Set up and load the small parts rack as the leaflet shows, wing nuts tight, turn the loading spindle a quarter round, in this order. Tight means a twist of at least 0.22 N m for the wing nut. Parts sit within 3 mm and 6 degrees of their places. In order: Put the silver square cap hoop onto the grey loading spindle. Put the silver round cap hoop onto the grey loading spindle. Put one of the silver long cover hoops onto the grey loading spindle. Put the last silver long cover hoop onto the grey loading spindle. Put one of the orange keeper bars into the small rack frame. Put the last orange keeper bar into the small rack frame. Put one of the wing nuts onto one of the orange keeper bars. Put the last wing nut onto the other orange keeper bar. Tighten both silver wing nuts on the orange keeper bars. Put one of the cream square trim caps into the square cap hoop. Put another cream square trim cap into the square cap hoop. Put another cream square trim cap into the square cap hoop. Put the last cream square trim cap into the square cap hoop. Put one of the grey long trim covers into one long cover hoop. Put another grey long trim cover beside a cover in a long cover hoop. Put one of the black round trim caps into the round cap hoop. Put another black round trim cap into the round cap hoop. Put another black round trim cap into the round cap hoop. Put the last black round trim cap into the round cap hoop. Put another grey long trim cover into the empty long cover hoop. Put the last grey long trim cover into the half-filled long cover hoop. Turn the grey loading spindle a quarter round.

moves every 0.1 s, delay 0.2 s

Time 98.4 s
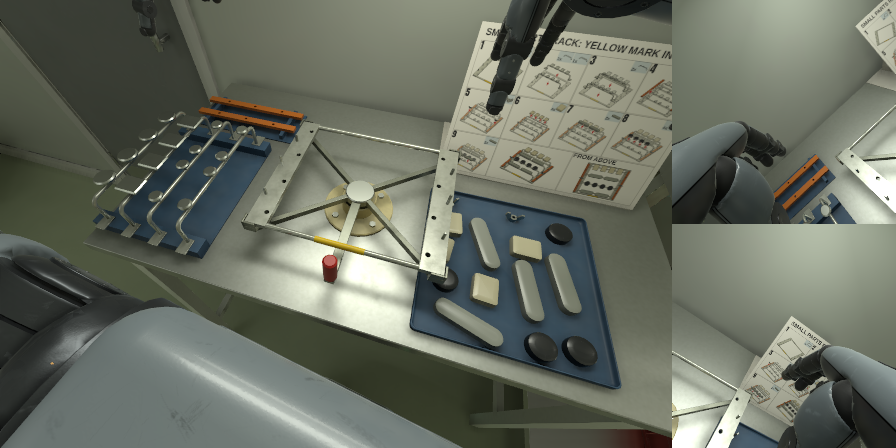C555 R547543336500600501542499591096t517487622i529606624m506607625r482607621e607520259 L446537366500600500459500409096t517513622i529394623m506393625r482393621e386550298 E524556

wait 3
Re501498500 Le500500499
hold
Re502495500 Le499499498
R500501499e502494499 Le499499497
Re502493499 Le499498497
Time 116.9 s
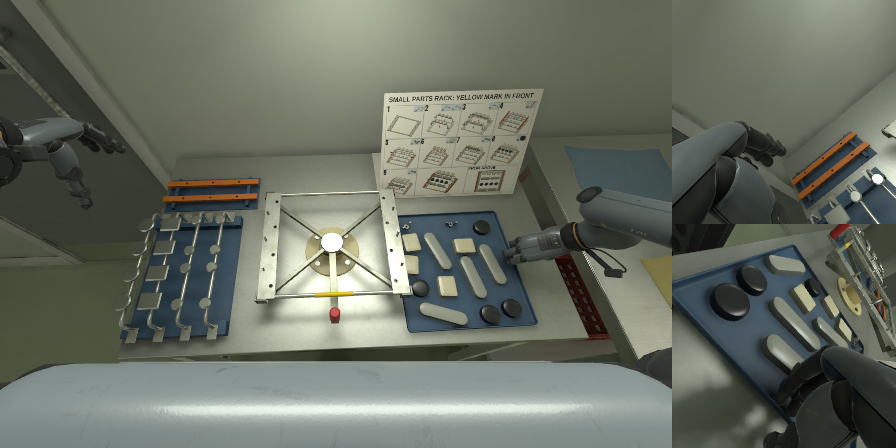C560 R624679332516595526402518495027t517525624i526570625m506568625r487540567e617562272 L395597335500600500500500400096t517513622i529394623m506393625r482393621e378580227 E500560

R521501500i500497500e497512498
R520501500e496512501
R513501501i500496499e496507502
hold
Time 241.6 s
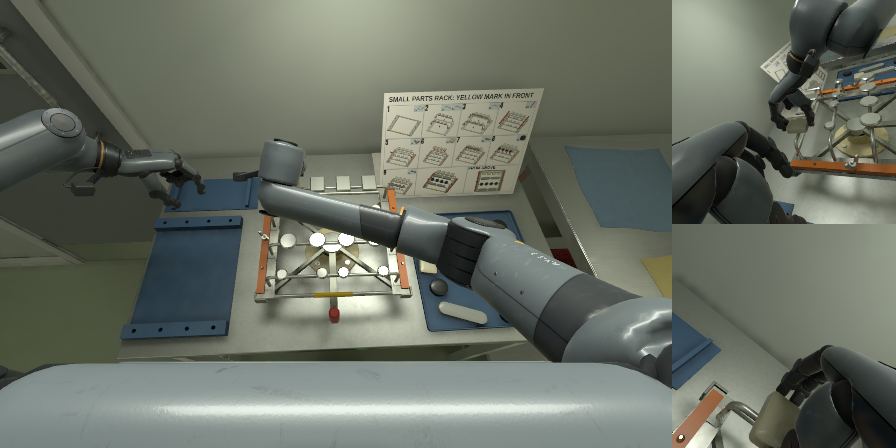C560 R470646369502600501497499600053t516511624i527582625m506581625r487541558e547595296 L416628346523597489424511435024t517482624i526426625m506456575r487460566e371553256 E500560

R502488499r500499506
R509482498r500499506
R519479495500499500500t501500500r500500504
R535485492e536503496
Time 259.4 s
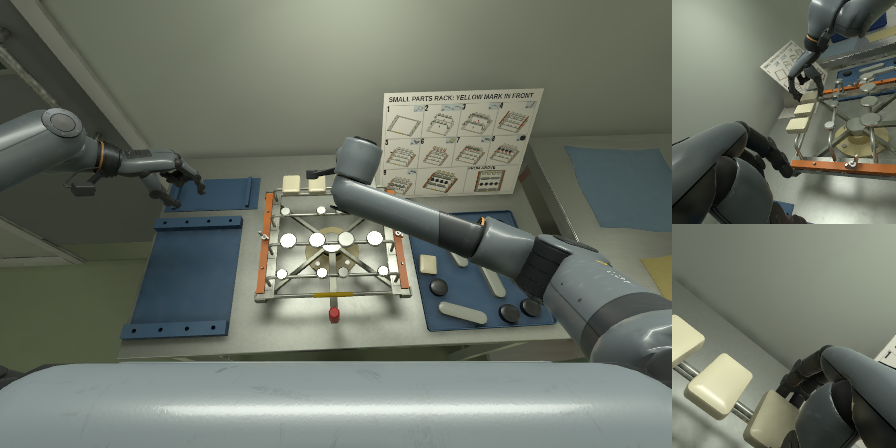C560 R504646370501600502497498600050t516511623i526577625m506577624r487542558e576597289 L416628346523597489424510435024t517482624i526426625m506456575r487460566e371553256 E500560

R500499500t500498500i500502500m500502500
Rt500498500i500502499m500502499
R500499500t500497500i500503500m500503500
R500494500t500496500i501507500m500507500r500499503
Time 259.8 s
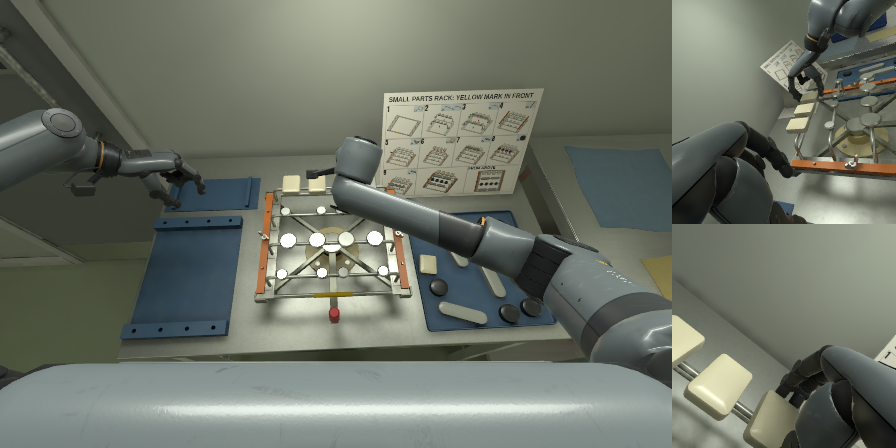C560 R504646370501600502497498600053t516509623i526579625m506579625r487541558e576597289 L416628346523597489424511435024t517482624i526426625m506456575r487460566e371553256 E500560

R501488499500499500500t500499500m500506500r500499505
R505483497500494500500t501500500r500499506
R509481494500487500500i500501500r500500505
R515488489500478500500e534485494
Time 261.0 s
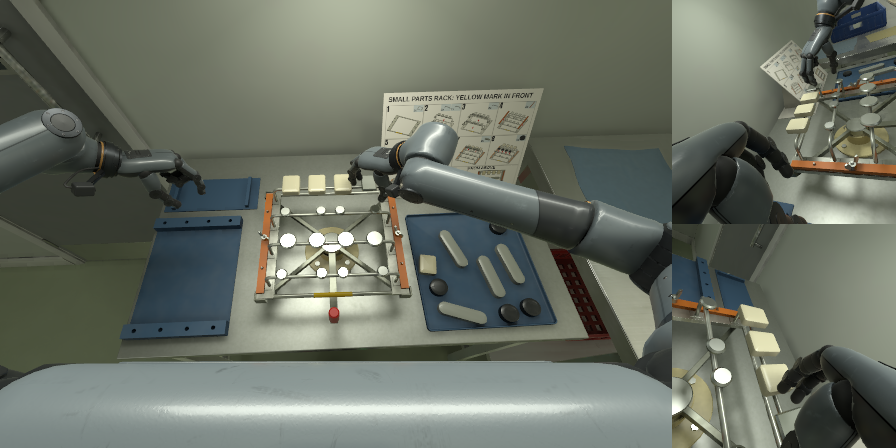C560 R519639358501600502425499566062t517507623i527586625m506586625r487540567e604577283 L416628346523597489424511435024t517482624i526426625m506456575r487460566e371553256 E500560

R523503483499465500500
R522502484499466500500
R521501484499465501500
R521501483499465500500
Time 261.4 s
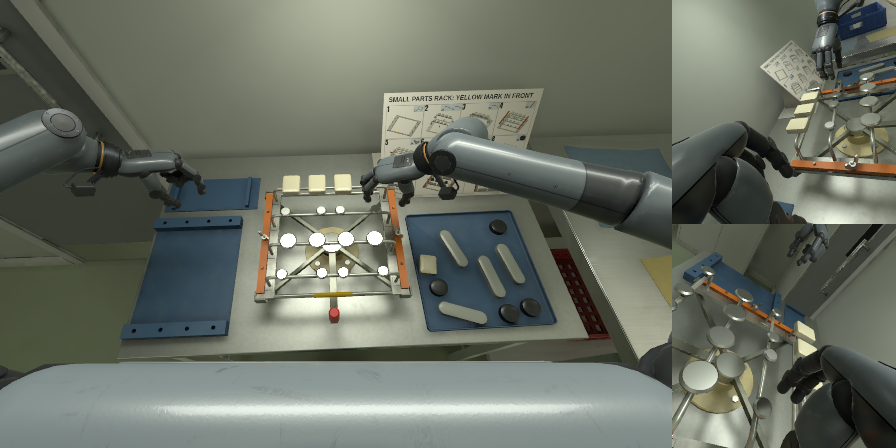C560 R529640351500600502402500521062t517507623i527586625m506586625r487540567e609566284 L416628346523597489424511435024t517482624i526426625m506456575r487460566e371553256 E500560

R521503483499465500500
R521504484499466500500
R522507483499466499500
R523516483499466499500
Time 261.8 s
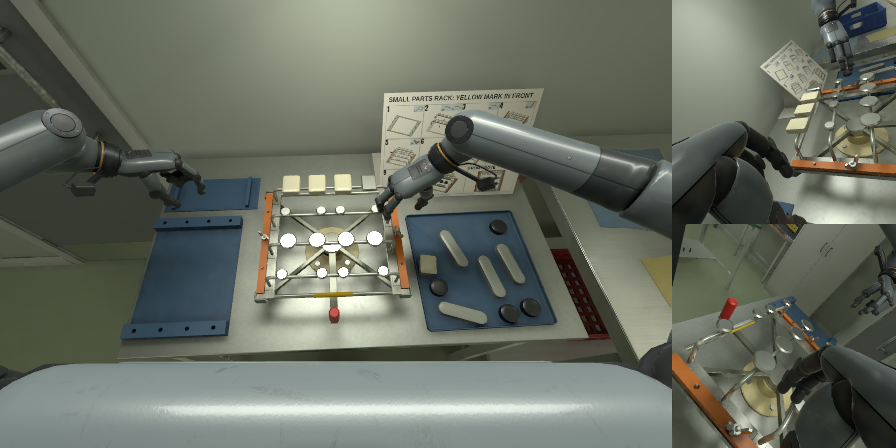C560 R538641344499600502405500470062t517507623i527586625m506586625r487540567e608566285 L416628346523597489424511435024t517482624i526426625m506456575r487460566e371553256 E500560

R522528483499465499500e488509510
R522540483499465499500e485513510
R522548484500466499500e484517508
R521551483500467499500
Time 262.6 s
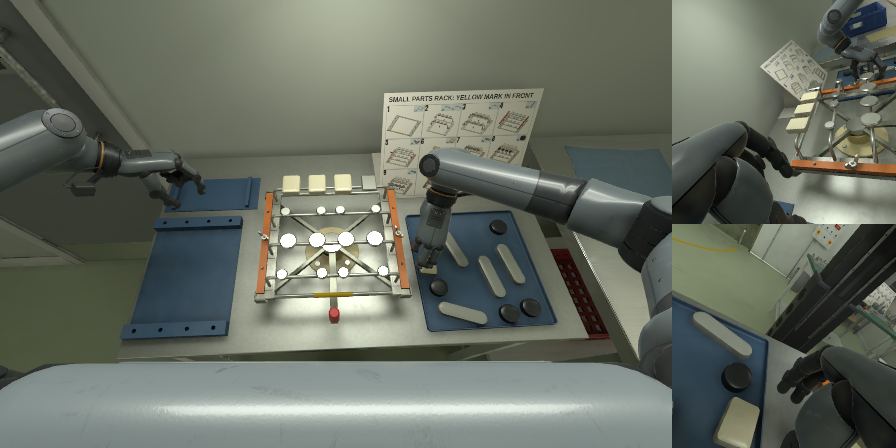C560 R556668330499600500473500404062t517507623i527586625m506586625r487540567e598576290 L416628346523597489424510435024t517482624i526426625m506456575r487460566e371553256 E500560

hold
hold
R500500500
R500501500
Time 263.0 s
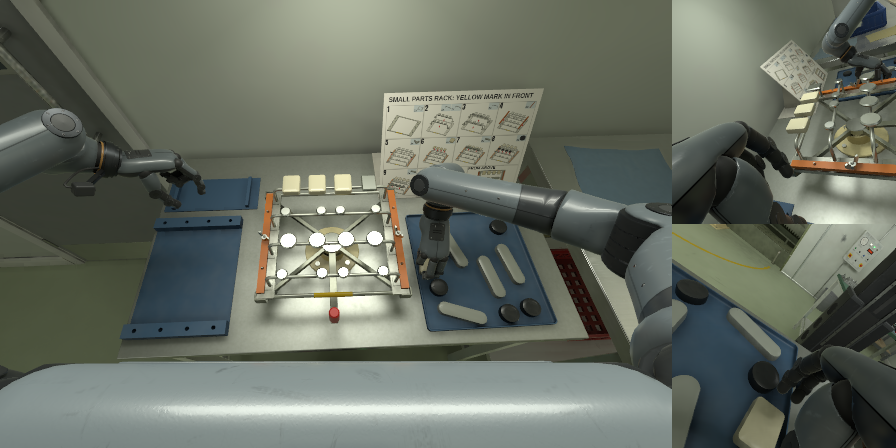C560 R559674328500600501488501401062t517507623i527586625m506586625r487540567e596579290 L416628346523597489424510435024t517482624i526426625m506456575r487460566e371553256 E500560

R501505499
R501510499
R501512499
R500513500
R500512500
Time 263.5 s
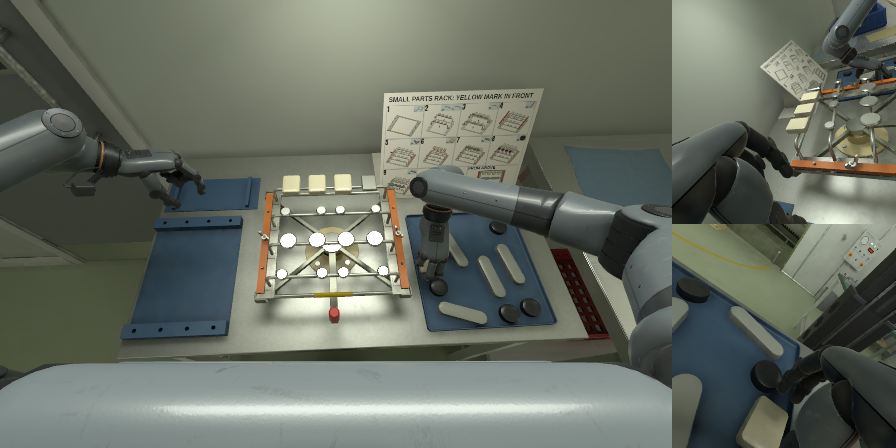C560 R559676328500600501488501401062t517507623i527586625m506586625r487540567e595580290 L416628346523597489424511435024t517482624i526426625m506456575r487460566e371553256 E500560

R500509500
R500505500
hold
hold
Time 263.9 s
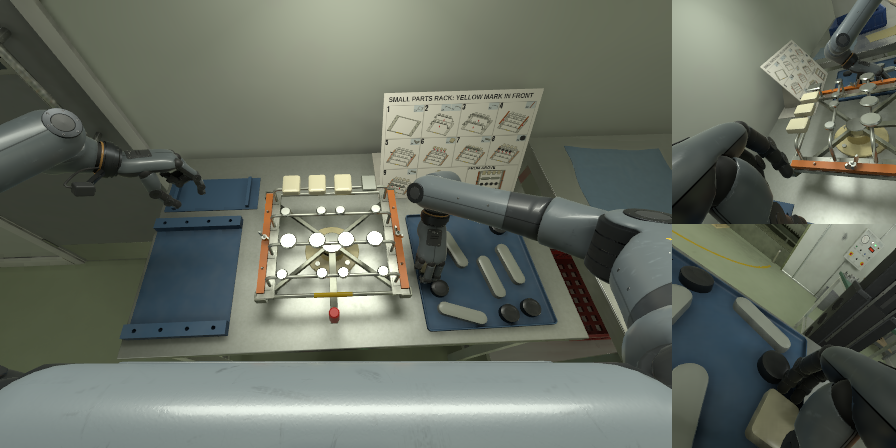C560 R560681328500600501487501401062t517507623i527586625m506586624r487540567e593583291 L416628346523597489424510435024t517482624i526426625m506456575r487460566e371553256 E500560

hold
Rt500504500i500498499m500497500
Rt500506500i500496499m500495500
Ri500495500
Rt500505500i499494500m500495500
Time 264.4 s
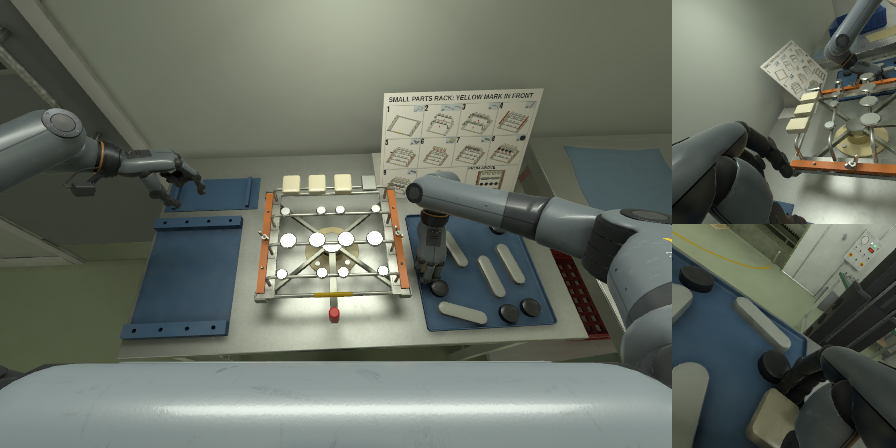C560 R560681328500600501488501401060t517508623i527585625m506585624r487540567e592583291 L416628346523597489424511435024t517482624i526426625m506456575r487460566e371553256 E500560

Rt500505500i499495500m500495500
Ri500495500m500495500
Rt500499500i500500501m500495500
Rt500503500i500499500m500499500
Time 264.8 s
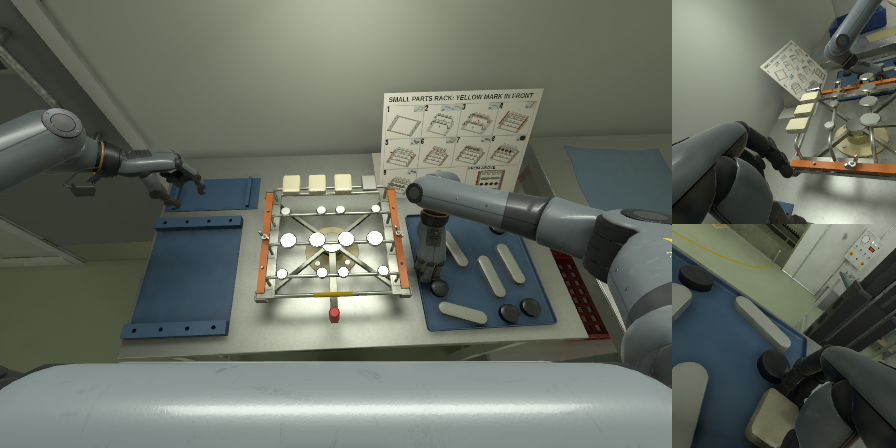C560 R559681328500600501487501401052t517512623i527580624m506580624r487540567e592583291 L416628346523597489424511435024t517482624i526426625m506456575r487460566e371553256 E500560

Rt501507500i500497500m500499500r500500497
Rt501509500
R501501500m500498500r500500497
R500496500500501500500i500496500r500500497
R500488500500502500500m500497500r500500497
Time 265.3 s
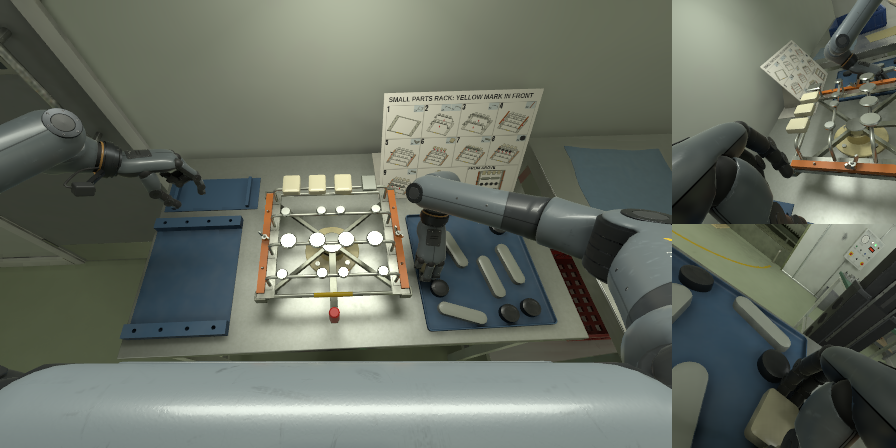C560 R560681328500600501487501401051t517513624i527580625m506580624r487540564e592583291 L416628346523597489424511435024t517482624i526426625m506456575r487460566e371553256 E500560

R497476504500508500500t500506499m500496499
R493467508500515500500r500500497e514483500
R489463512500524500500e514482499
R486463515500530500500e514484496
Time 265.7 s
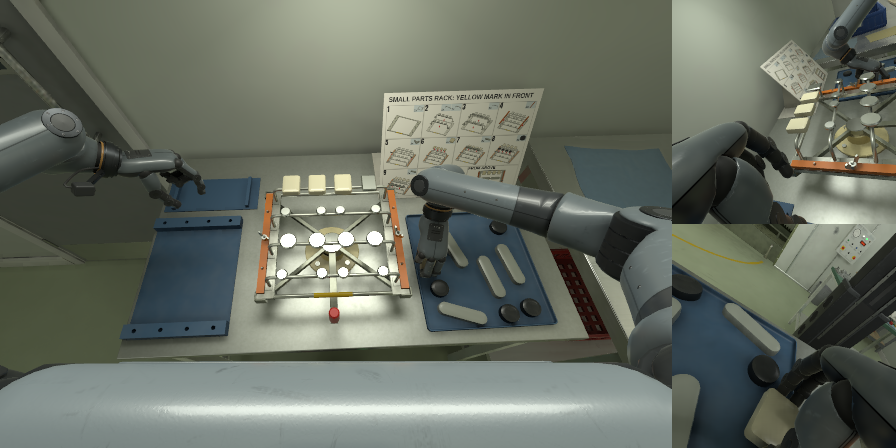C560 R558674329501600501479501402050t517513624i527580625m506580625r487540561e595580290 L416628346523597489424510435024t517482624i526426625m506456575r487460566e371553256 E500560

R485463516499533500500t500507500r500501499
R485464516499534501500
R485466517500534501500
R485468517500534500500
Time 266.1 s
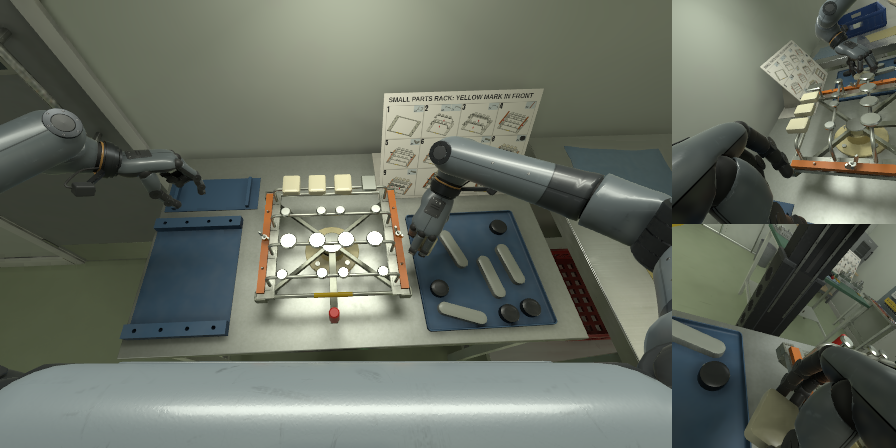C560 R553658336501600501439502421050t516513623i527579625m506579624r487541559e601573289 L416628346523597489424511435024t517482624i526426625m506456575r487460566e371554256 E500560

R485472516500533500500e513486492
R485476516500533501500e512487492
R485482517500534501500e510490492
R485489516500534500500
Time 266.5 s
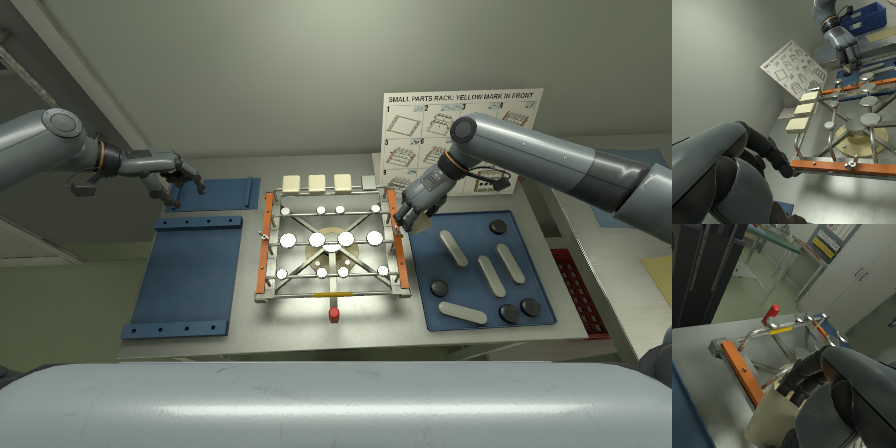C560 R546645343501600501408502460050t516513624i527579625m506579624r487541558e607568285 L416628346523597489424511435024t517482624i526426625m506456575r487460566e371553256 E500560

R485494516500534500500
R485498516500534500500
R486500516501534500500
R485501516501533500500
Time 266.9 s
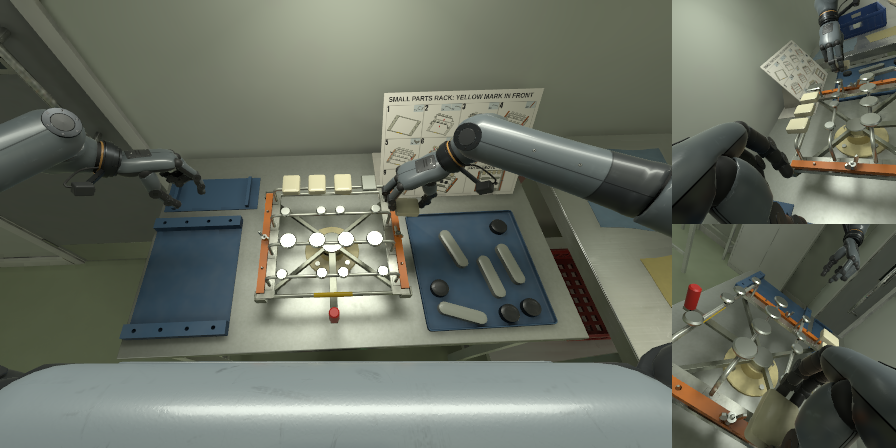C560 R539640350501600499400501510050t516513624i527579625m506579624r487541558e610564282 L416628346523597489424510435024t517482624i526426625m506456575r487460566e371553256 E500560

R484501516501533500500
R484501516501534500500
R484501516501534500500
R484501516501534500500
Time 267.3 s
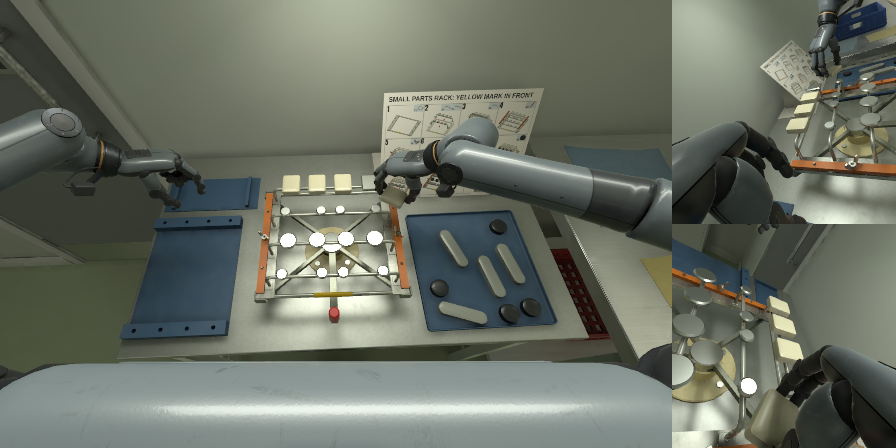C560 R533640357501600499418501557050t516513624i527579625m506579624r487541558e610566282 L416628346523597489424510435024t517482624i526426625m506456575r487460566e371553256 E500560

R484501517502534499500
R485501517501534499500
R485501516501532499500
R486502515501530498500
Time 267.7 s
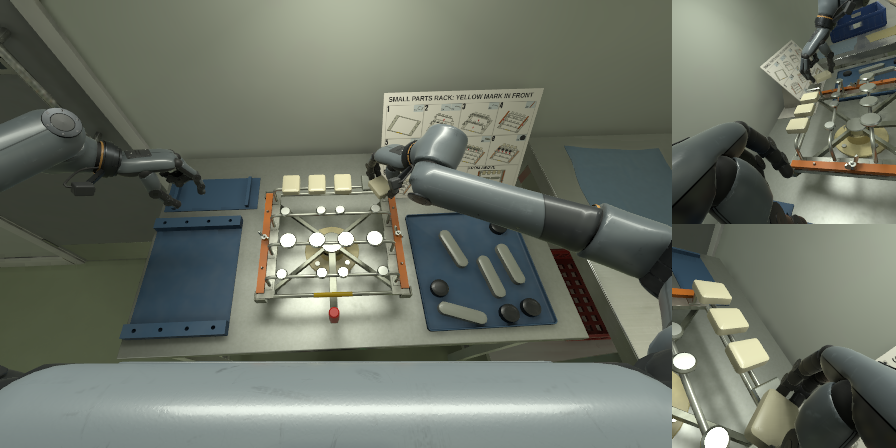C560 R526640364500600499455500589050t516513624i526579625m506579624r487541558e604578282 L416628346523597489424510435024t517482624i526426625m506456575r487460566e371553256 E500560

R489502511501523498500
R493501507501516499500
R497501503
R499501500500502499500
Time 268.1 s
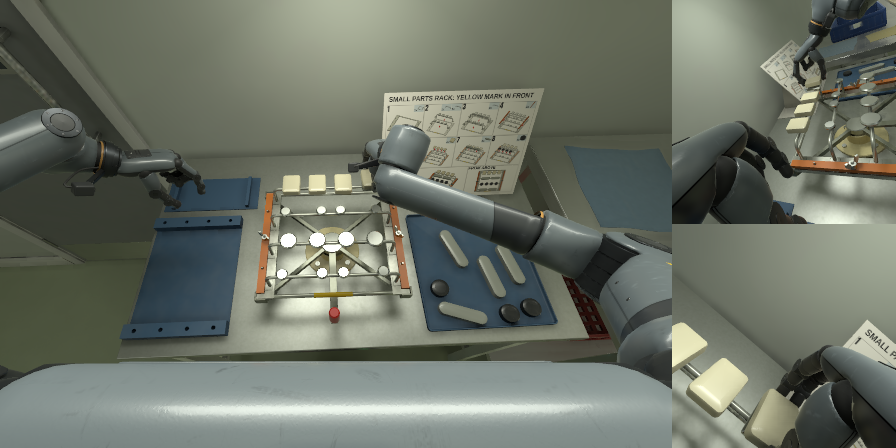C560 R521641370500600500492500600050t516513624i527579625m506579624r487541558e593589285 L416628346523597489424510435024t517482624i526426625m506456575r487460566e371553256 E500560

hold
R501500500
hold
R500502500501500500500
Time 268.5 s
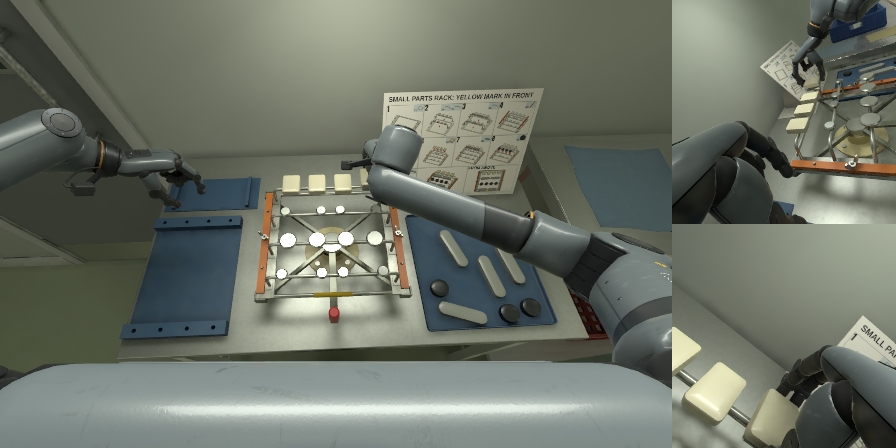C560 R520641370501600500497500600050t516513624i527579625m506579624r487541558e590590286 L416628346523597489424510435024t517482624i526426625m506456575r487460566e371553256 E500560

R500505499501501499500t502507500m500497500r500501499
R501507499
R500508500
R500509500
R500508500
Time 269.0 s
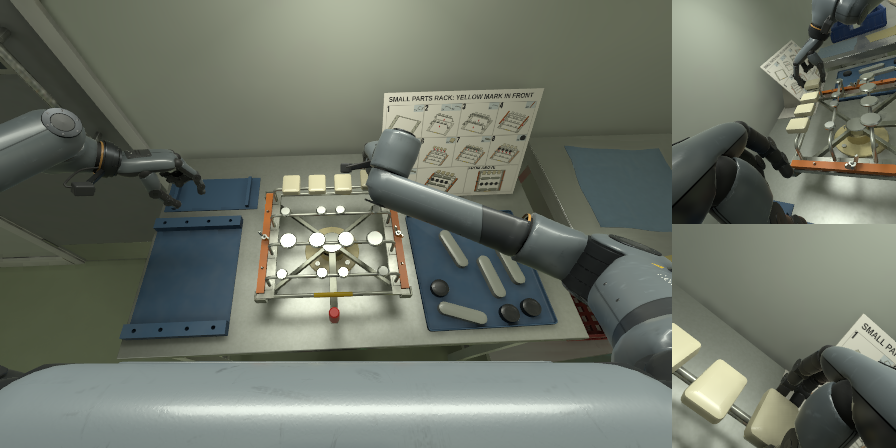C560 R521643370502600501498499600050t517513624i527579625m506579625r487542558e589591286 L416628346523597489424511435024t517482624i526426625m506456575r487460566e371553256 E500560

R500505500
Rt500507499
R500500500
hold
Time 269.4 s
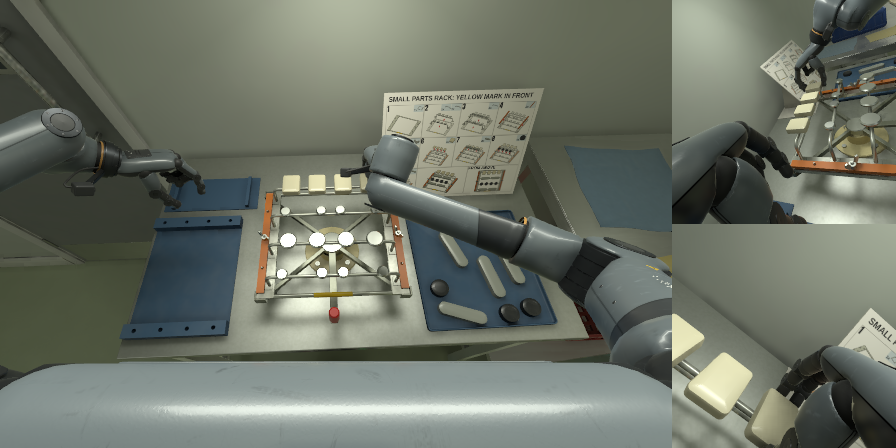C560 R521646370502600501497499600050t517513624i527579625m506579625r487542558e589592285 L416628346523597489424511435024t517482624i526426625m506456575r487460566e371553256 E500560

Rt500506500i500497500m500498500
Rt500502500i500499500m500499500
R500499500t500499500i500501500m500501500
Rt500499500i500502500m500501500
Rt500498500i500502500m500502500
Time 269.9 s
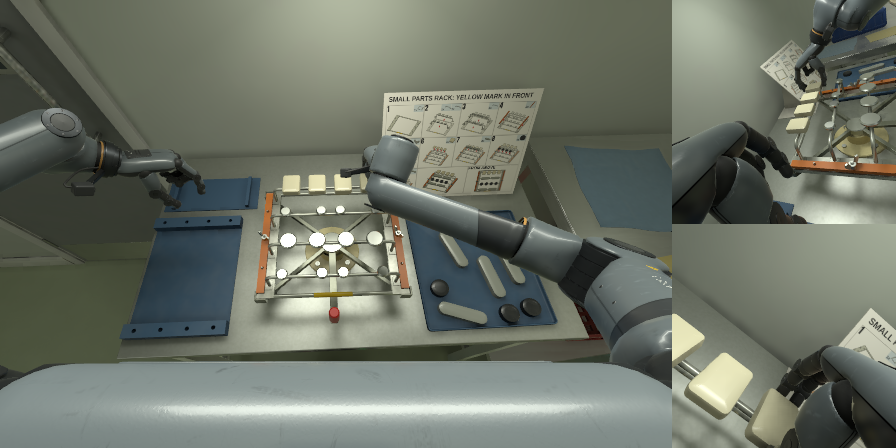C560 R521646370502600501497499600051t517512624i527580625m506580625r487542558e589592285 L416628346523597489424511435024t517482624i526426625m506456575r487460566e371553256 E500560

Rt500498500i500503500m500503500
R500498500t500495500i500505500m500506500r500499501
R500494500t500497500m500505500r500499505
R502488499500501500500r500498506
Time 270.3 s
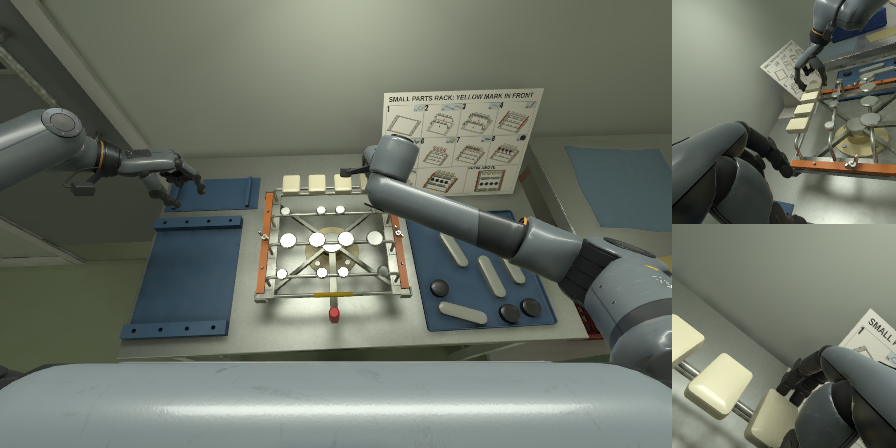C560 R521645370502600501497499600056t517510624i527582625m506582625r487542558e589592285 L416628346523597489424510435024t517482624i526426625m506456575r487460566e371553256 E500560

R511484495500506500500r500499506e509494498
R521484489500512500500r500499505
R535495482500520500500r500500503
R546509477500527501500
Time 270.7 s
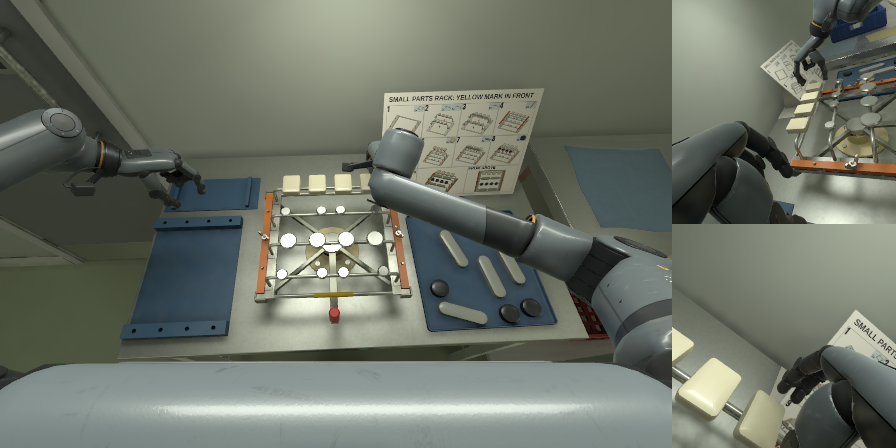C560 R524640369502600501504499600062t517507624i527586625m506586625r487540564e591591285 L416628346523597489424511435024t517482624i526426625m506456575r487460566e371553256 E500560

R550521475500530500500
R550529474499530500500e511509471
R548534475499529500500e508508473
R547537476500528499500e505510474
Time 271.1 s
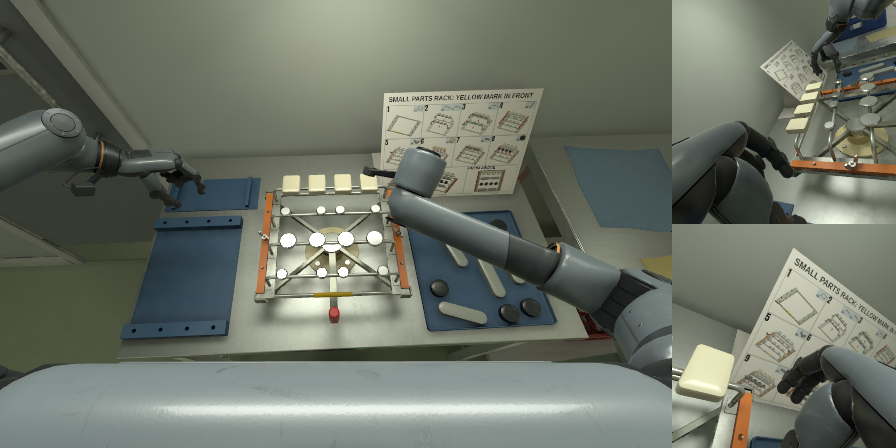C560 R542645359501600501541499591062t517507624i527586625m506586625r487540566e597594274 L416628346523597489424511435024t517482624i526426625m506456575r487460566e371553256 E500560

R546538476500528499500e502511475
R546538476500528500500e500510477
R544536477500527500500e499509479
R541533479500524499500e497508483
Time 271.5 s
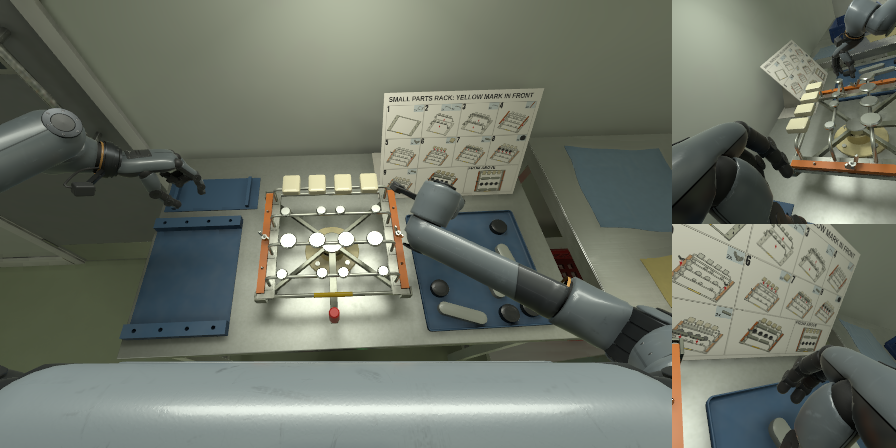C560 R563660349500600500575499566062t517507624i527586625m506586625r487540566e600598263 L416628346523597489424511435024t517482624i526426625m506456575r487460566e371553256 E500560

R532525483500519499500e497506488
R521517489500513499500
R510508495
hold
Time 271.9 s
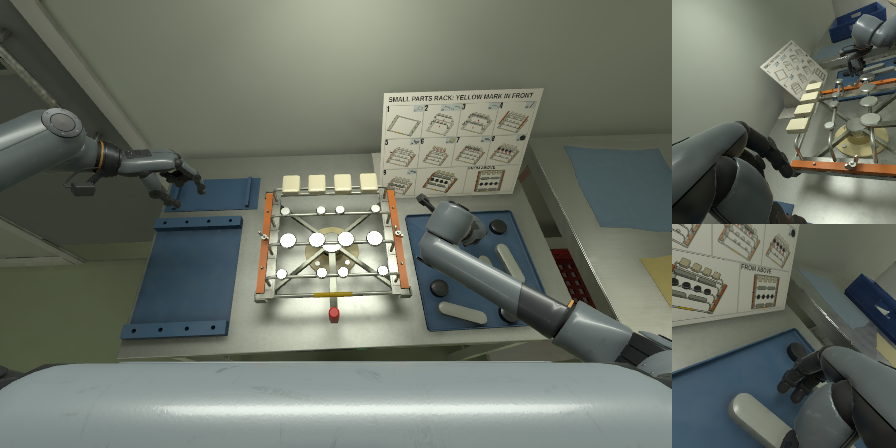C560 R578673341500600501592499539062t517507624i527586625m506586625r487540566e599601255 L416628346523597489424510435024t517482624i526426625m506456575r487460566e371553256 E500560

R500500500500500500500
hold
Rt500502500i500498500m500497500
R500502500t500508500i499493500m500491500
R500504500t500501500i500500499m500499500
R500505500t500505500i500498500m500498499r500500499
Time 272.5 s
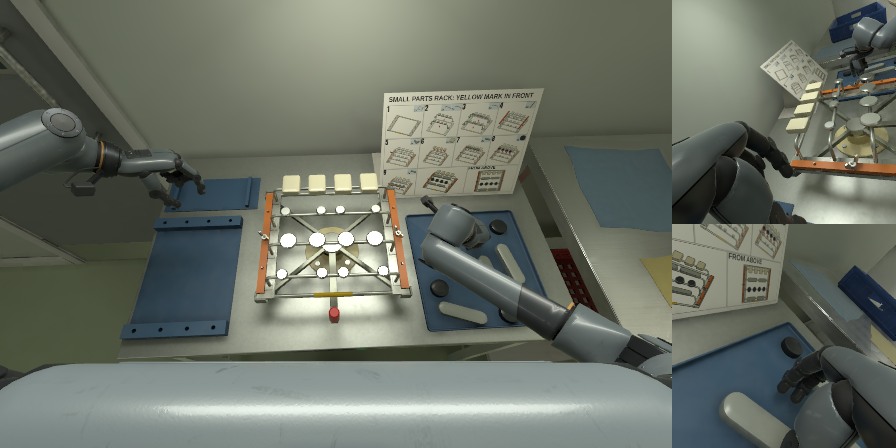C560 R580674340501600501593499536062t517508624i527586625m506586625r487540566e598601254 L416628346523597489424511435024t517482624i526426625m506456575r487460566e371553256 E500560

R500506500t500501500i500498500m500497500r500500501
R499509500t500504500i499495500m500495500
R499512500t500504500i500495500m500495500r500500501
R500511500t500504500i500495500m500496500
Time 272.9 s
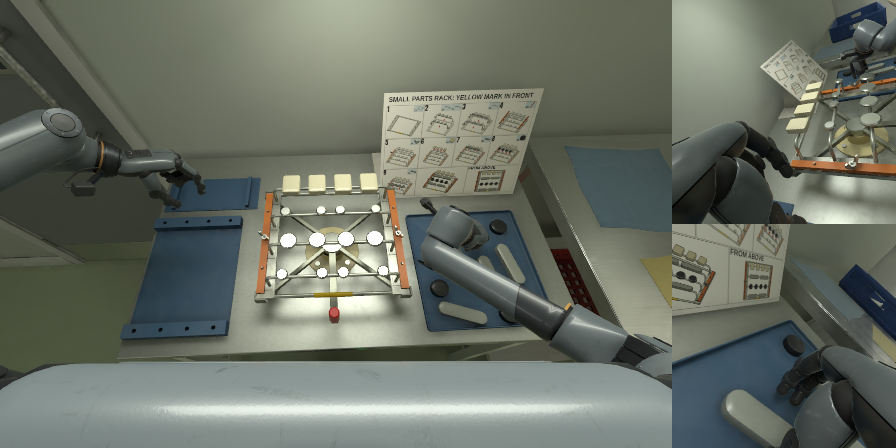C560 R580676340501600501593499536053t517513624i527582625m506581624r487540566e598602255 L416628346523597489424511435024t517482624i526426625m506456575r487460566e371553256 E500560

R500509500t500504500
Rr500500499
Rt500501500r500500499
R501502499t501502500i500498500m500498500
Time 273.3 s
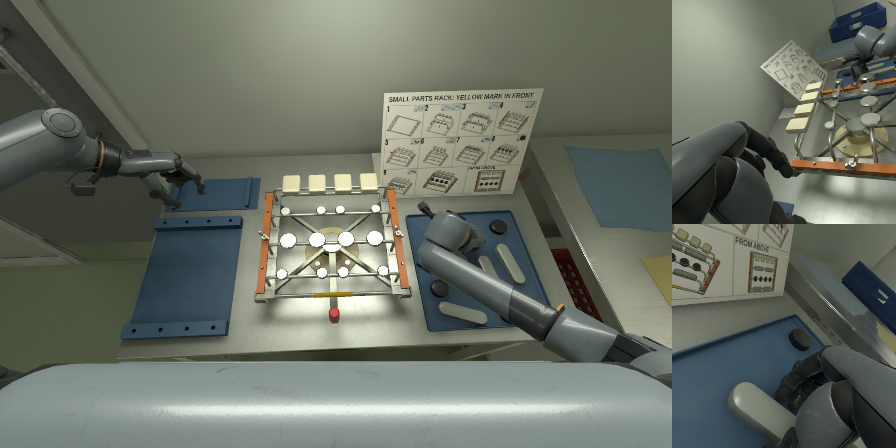C560 R580681340501600501593499536043t517516624i526576625m506576625r487540567e596603255 L416628346523597489424511435024t517482624i526426625m506456575r487460566e371553256 E500560

Rt501506499i500496499m500497499r500500498
Rm500496499r500500497
Rt500507499i500497500m500496499
Ri500498500r500500497
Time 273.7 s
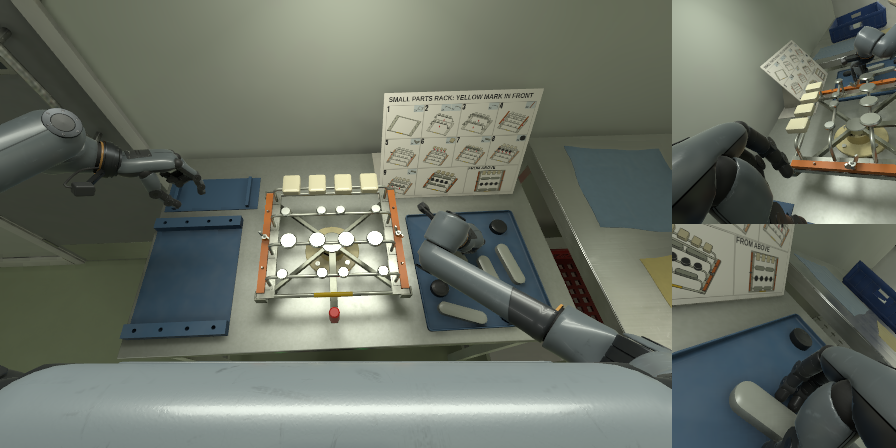C560 R580681340501600501593499536038t517519623i526573624m506573624r487540565e596603255 L416628346523597489424511435024t517482624i526426625m506456575r487460566e371553256 E500560

Rt500504500i500498500m500498500r500500497
R501500500t500504500i500497500m500498500
R500495500m500498500r500500497
R499488500t500504500i500497500m500497500r500501498
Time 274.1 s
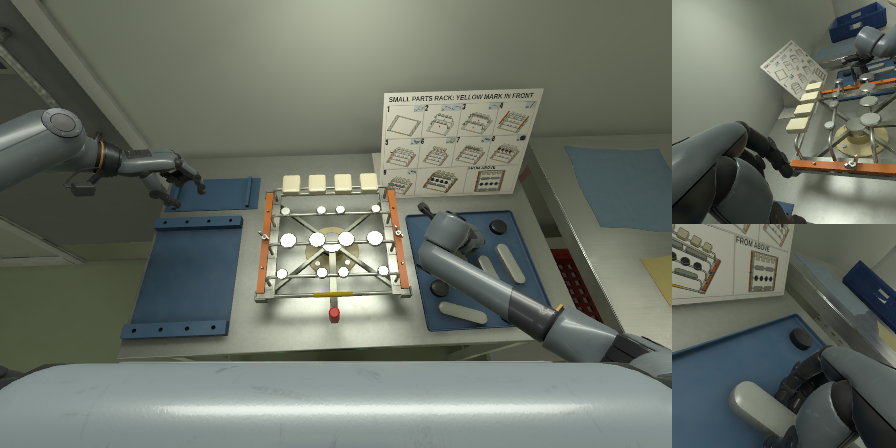C560 R580681340501600501593499536031t517523623i526570624m506570624r487540561e596603255 L416628346523597489424511435024t517482624i526426625m506456575r487460566e371553256 E500560

R492475501500497500500m500496500r500501498e508494500
R483464501500494500500t500505499i500497499e509492501
R472457502500490500500t501506499i500496500m500496499r500501499e506493504
R462457504500487500500e502495508
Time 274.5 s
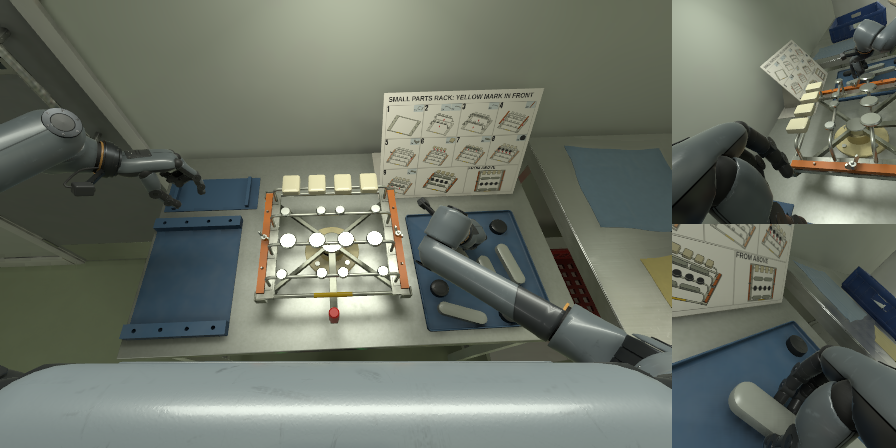C560 R577673340501600501592499539028t517524624i526569624m506569624r487541559e597602254 L416628346523597489424510435024t517482624i526426625m506456575r487460566e371553256 E500560

R457457505500485500500e499497513
R455458504499484500500e497498516
R455460504499484500500e494499518
R453462504500484500500e491499521
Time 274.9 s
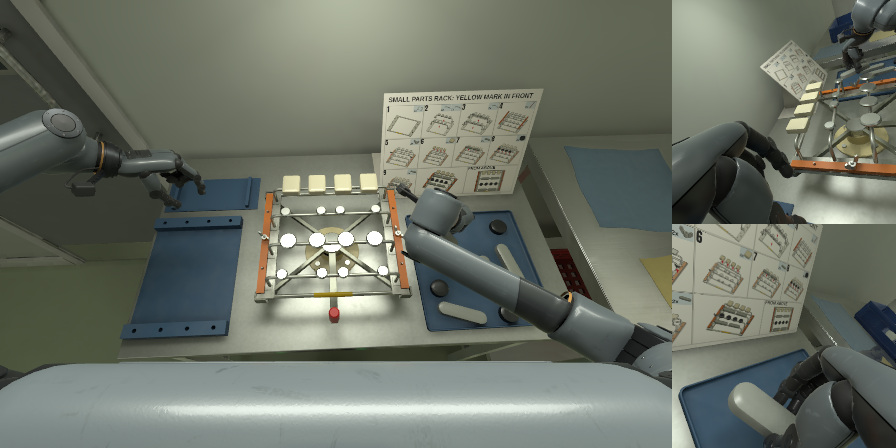C560 R561655342501600501583499556028t517524623i525568625m506568624r487542558e599600258 L416628346523597489424511435024t517482624i526426625m506456575r487460566e371553256 E500560

R451472504500482500500
R447481505500481500500
R442491505500480500500
R439498505500479501500e476502526
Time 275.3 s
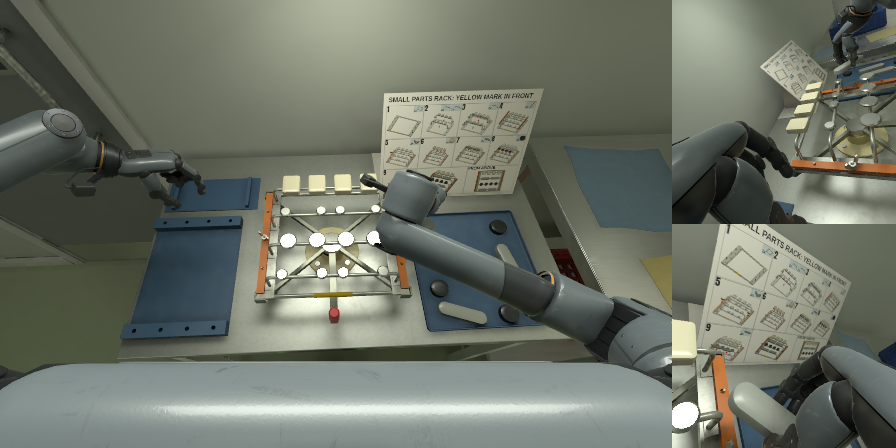C560 R540641343501600501566498575028t517524623i525568625m506568624r487542558e595600267 L416628346523597489424510435024t517482624i526426625m506456575r487460566e371553256 E500560

R439500505500478501500e476500526
R439500505500478501500e473499525
R439501505500478501500e470499524
R439501505500478501500e469497523
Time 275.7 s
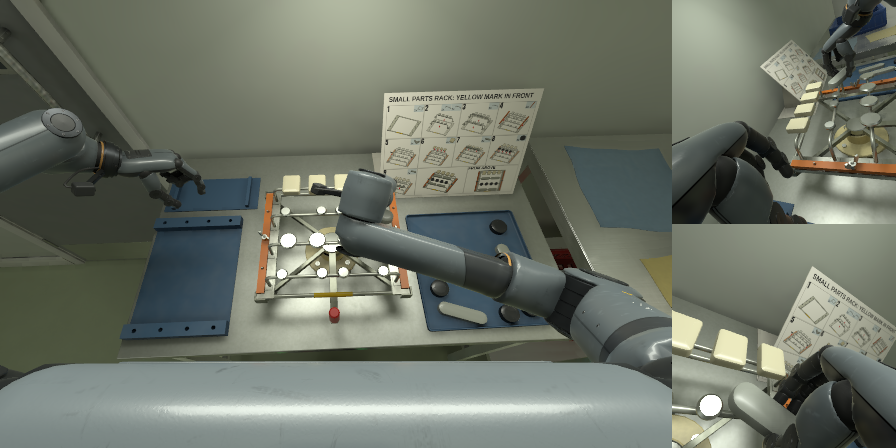C560 R514640346501600501539499592028t517524623i525568625m506568624r487542558e585600277 L416628346523597489424510435024t517482624i526426625m506456575r487460566e371553256 E500560

R441501505500479500500e469496521
R446502504500481501500e470495518
R459503503500486501500e478496512
R475502502500491501500
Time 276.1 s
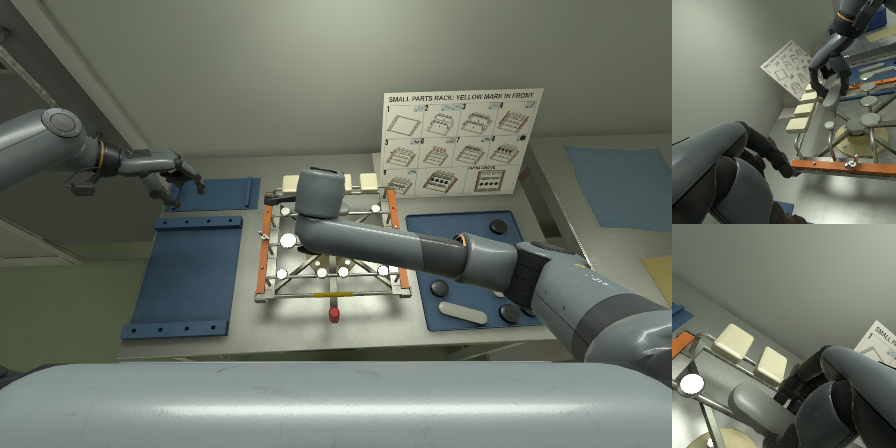C560 R488640348502600501508499600028t517524623i525568625m506568624r487542558e571599288 L416628346523597489424510435024t517482624i526426625m506456575r487460566e371553256 E500560

R488501501
hold
hold
hold
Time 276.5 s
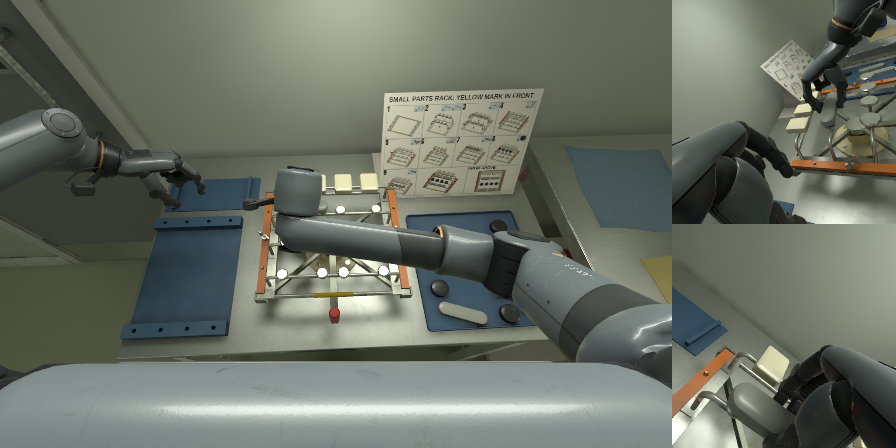C560 R479641349501600501497499600028t517524623i525568625m506568624r487542558e564598291 L416628346523597489424510435024t517482624i526426625m506456575r487460566e371553256 E500560

hold
hold
R501502500502499501500
R501505499503498501500
R501507499t499506499i500497499
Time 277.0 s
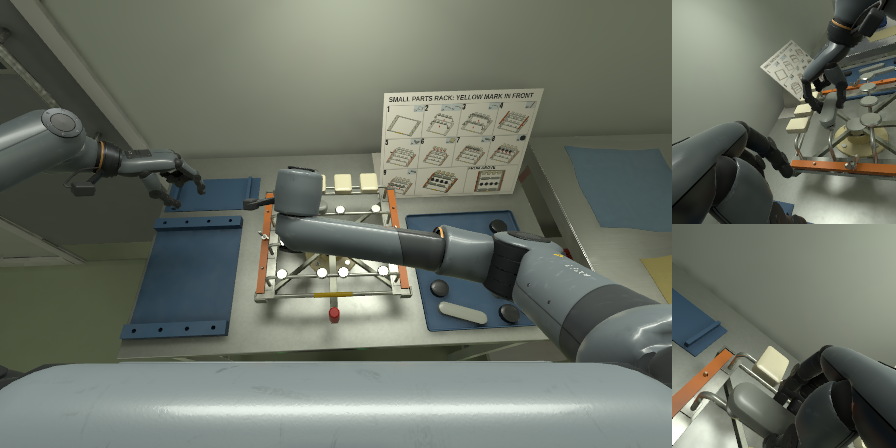C560 R479641349501600501497499600028t517524623i525568625m506568624r487542558e564598291 L416628346523597489424511435024t517482624i526426625m506456575r487460566e371553256 E500560

R500508499
R500508500
R499508500
R500505500
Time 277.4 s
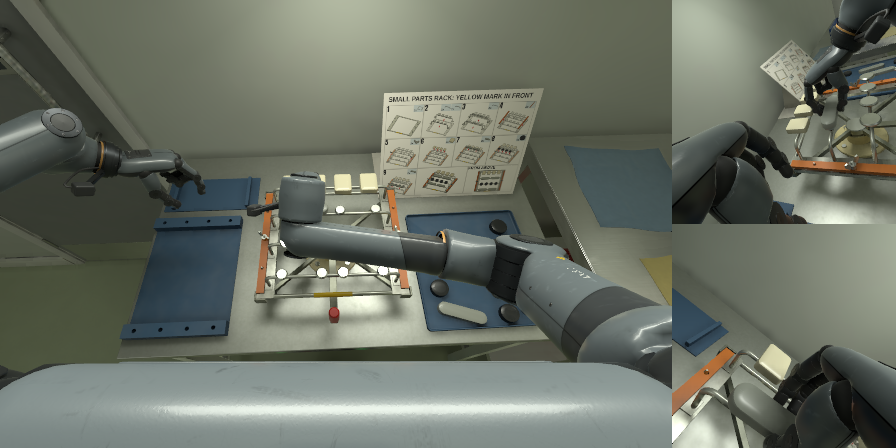C560 R479644349500600503496497600028t516524623i525568625m506568624r487542558e565599290 L416628346523597489424510435024t517482624i526426625m506456575r487460566e371553256 E500560

hold
hold
hold
Rt501505499m500498499
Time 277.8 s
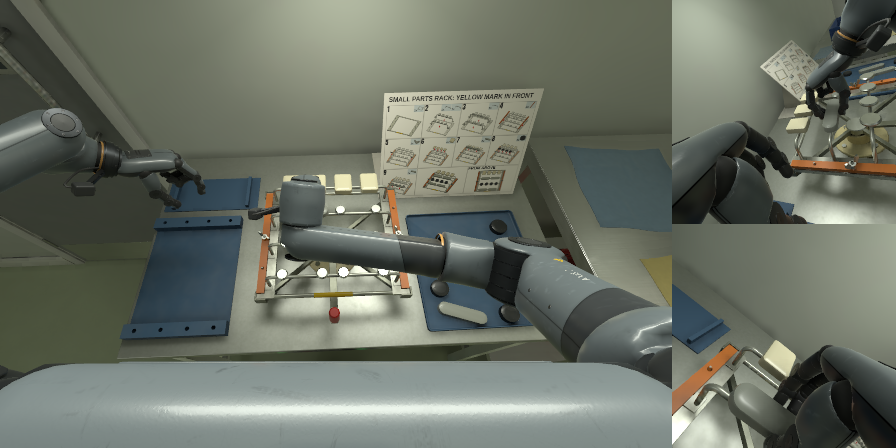C560 R479646349500600503495497600028t516524623i525568625m506568624r487542558e565599290 L416628346523597489424511435024t517482624i526426625m506456575r487460566e371553256 E500560

R500499500t500502500i500499500m500499500
Rt500499500i500501500m500501500
Rt500499500i500502500m500501500
Rt500498500i500502500m500502500
R500499500t500498500i500503500m500503500
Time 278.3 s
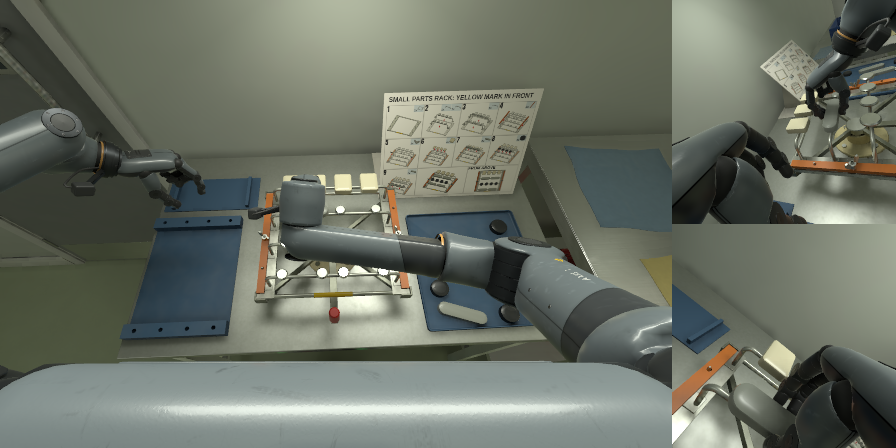C560 R479646349500600503496497600030t516523624i526569625m506569625r487542558e565599290 L416628346523597489424511435024t517482624i526426625m506456575r487460566e371553256 E500560

R500494500t500496500i500505500m500505500r500500501
R502487499r500499505
R510480495500501500500
R520478489500502500500t501499500r500499505e520497497
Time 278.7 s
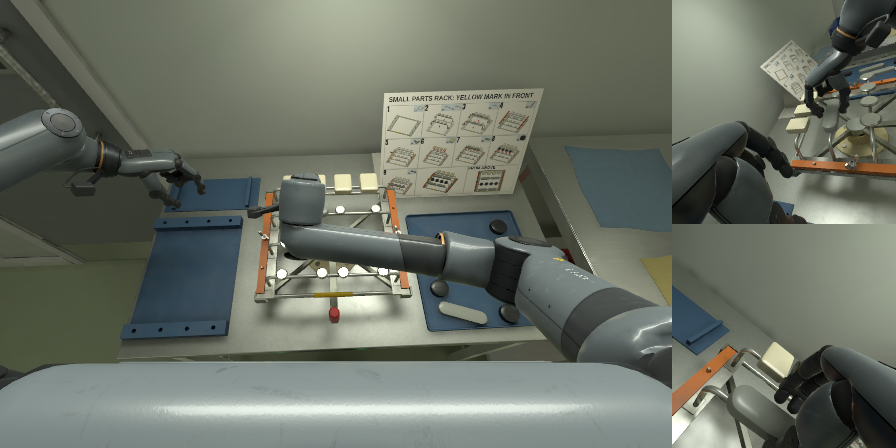C560 R479644349500600503496497600037t516520624i526573625m506573624r487542559e565599290 L416628346523597489424511435024t517482624i526426625m506456575r487460566e371553256 E500560

R536485481500503500500r500499504e533498488
R549495474500504500500e544501477
R556502470499505500500r500500502e548500469
R557505469499506500500r500500501e549496465
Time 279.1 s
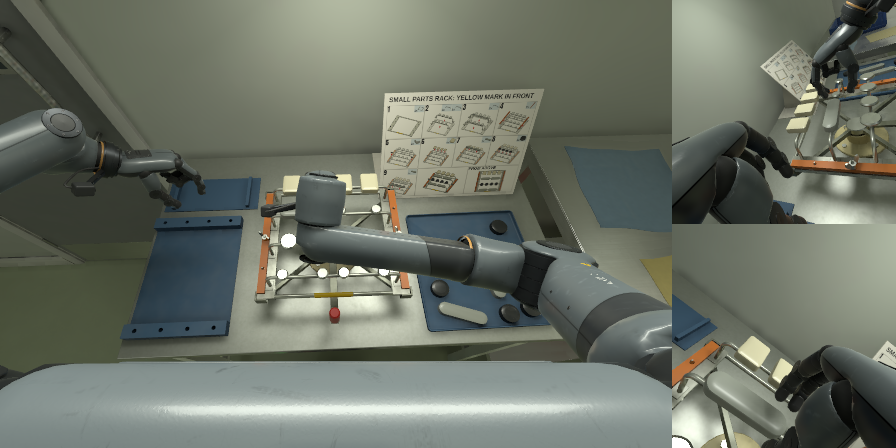C560 R490637343500600504499496600040t517519624i526575625m506575624r487540565e574599287 L416628346523597489424511435024t517482624i526426625m506456575r487460566e371554256 E500560

R557506469499506499500e548490462
R558506469499506499500e548484459
R558506469499506499500e547477457
R557508469499506499500e544471456
